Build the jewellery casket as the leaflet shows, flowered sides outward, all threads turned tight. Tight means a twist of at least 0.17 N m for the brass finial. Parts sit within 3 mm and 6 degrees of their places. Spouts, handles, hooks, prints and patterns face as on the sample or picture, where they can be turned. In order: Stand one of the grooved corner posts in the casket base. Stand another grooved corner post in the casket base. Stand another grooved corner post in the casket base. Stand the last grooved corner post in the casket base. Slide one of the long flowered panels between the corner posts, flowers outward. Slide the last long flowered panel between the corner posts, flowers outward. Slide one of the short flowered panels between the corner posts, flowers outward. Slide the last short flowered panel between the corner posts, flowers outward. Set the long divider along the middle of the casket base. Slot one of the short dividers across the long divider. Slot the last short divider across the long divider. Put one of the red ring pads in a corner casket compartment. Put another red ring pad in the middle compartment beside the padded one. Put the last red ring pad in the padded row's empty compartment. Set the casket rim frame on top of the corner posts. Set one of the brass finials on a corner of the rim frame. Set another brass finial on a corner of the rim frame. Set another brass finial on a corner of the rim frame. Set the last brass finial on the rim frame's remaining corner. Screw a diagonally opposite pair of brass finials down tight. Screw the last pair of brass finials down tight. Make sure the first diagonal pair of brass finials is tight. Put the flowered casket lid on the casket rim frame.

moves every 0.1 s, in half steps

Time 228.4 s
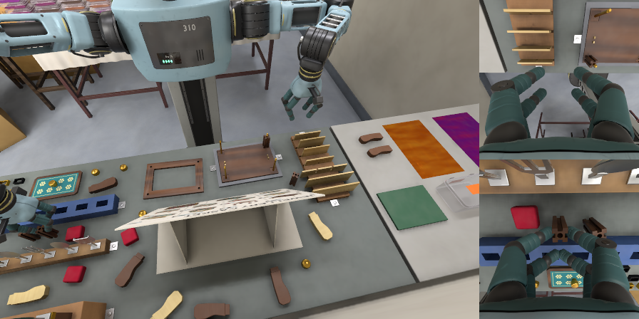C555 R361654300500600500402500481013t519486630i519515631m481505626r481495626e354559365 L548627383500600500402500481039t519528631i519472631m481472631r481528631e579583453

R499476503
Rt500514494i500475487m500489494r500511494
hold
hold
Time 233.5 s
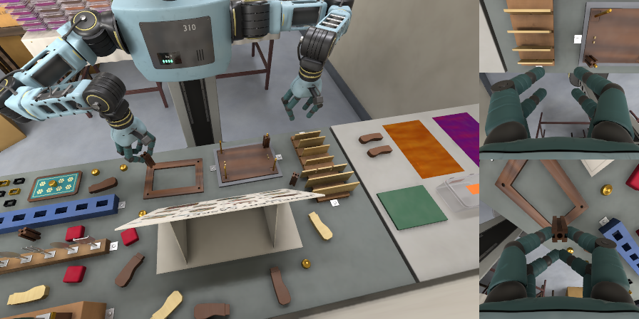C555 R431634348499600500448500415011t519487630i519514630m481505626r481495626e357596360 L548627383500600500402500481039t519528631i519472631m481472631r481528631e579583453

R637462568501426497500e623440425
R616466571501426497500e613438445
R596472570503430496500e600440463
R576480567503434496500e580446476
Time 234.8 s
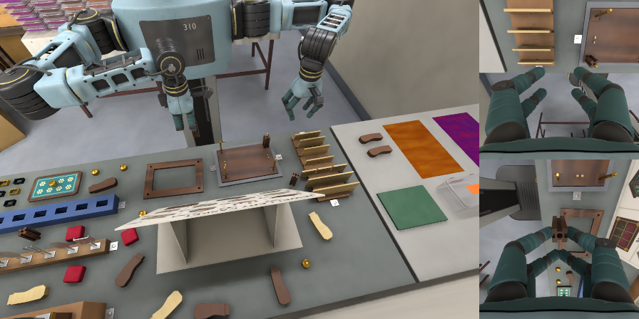C555 R460626367500600500519500402011t519487630i519514630m481505626r481495626e387578347 L549627383500600500402500481039t519528631i519472631m481472631r481528631e579582453

R507502505
R535510512497500499500
R565520519496500500500
R589530525493498499500
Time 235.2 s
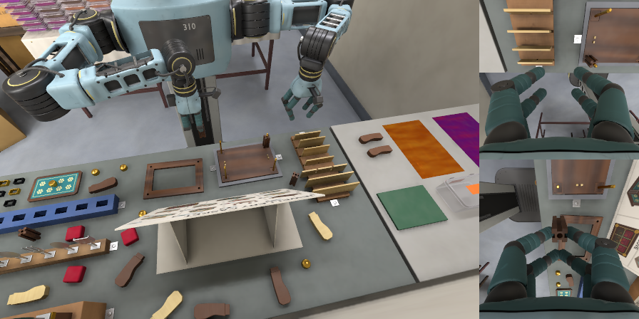C555 R467629369500600499520499402011t519487630i519514630m481505626r481495626e393579346 L548627383500600500402500481039t519528631i519472631m481472631r481528631e579582453

R590538527
R566544520495498498500
R536540513
R512526505
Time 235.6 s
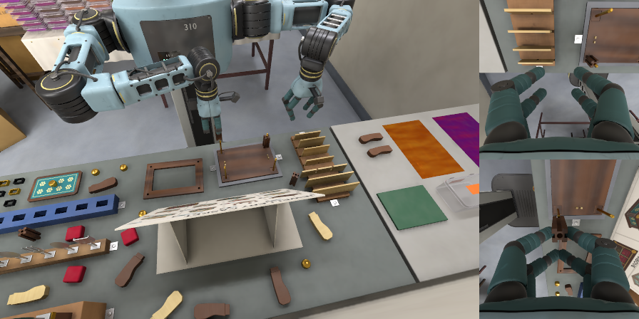C555 R478636372499600496520496402011t519487630i519514630m481505626r481495626e406581347 L549627383500600500402500481039t519528631i519472631m481472631r481528631e579582453

R502512504
hold
hold
hold
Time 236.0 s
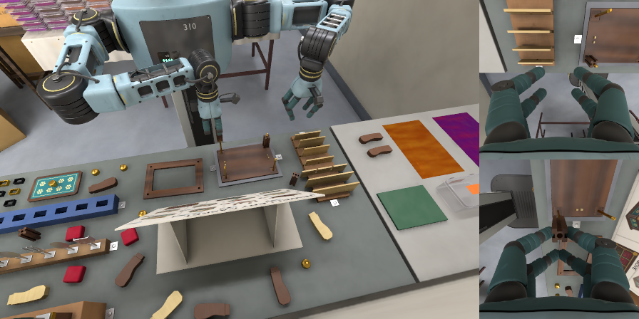C555 R479637372500600496520496402011t519487630i519514630m481505626r481495626e407582347 L549627383500600500402500481039t519528631i519472631m481472631r481528631e579582453

Rt500525487i500459469
hold
hold
R496500500
hold
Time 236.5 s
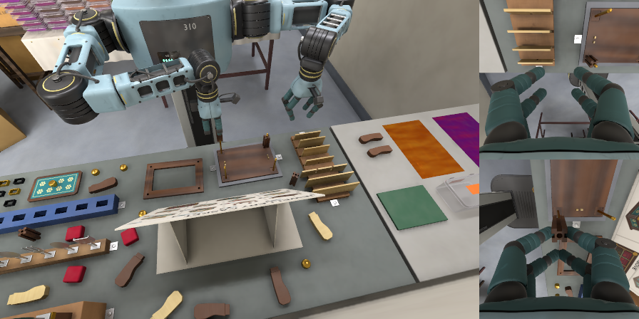C555 R478637372500600496520496402012t519486630i519514630m481505626r481495626e407582347 L548627383500600500402500481039t519528631i519472631m481472631r481528631e579582453

hold
R496498502
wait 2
R498504501500502500500
R500510500501502502500
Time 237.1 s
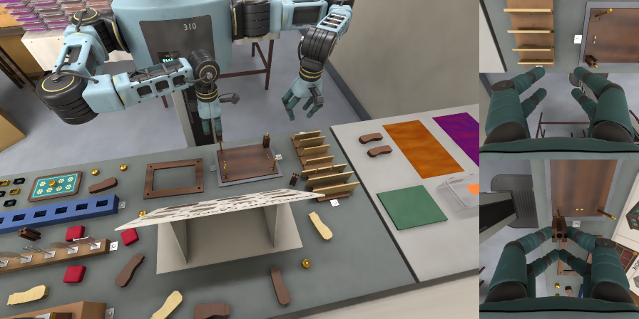C555 R478637372500600496520496402012t519486630i519514630m481505626r481495626e406582347 L548627383500600500402500481039t519528631i519472631m481472631r481528631e579582453

R500514500
R500514500
R498516501
R498516501
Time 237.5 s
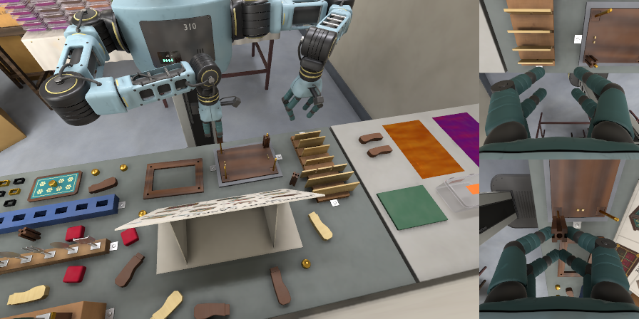C555 R479639372499600496520497402012t519486630i519514630m481505626r481495626e407583347 L549627383500600500402500481039t519528631i519472631m481472631r481528631e579582453

R498512501
hold
hold
hold
R498498501
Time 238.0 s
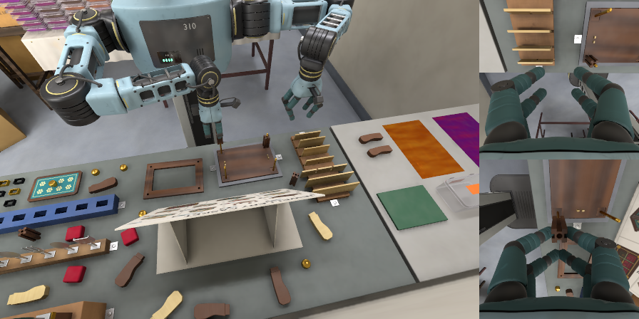C555 R479640372500600496520496402011t519486630i519514630m481505626r481495626e407584347 L548627383500600500402500481039t519528631i519472631m481472631r481528631e579582453

R498494501
hold
R497494504
R497496504
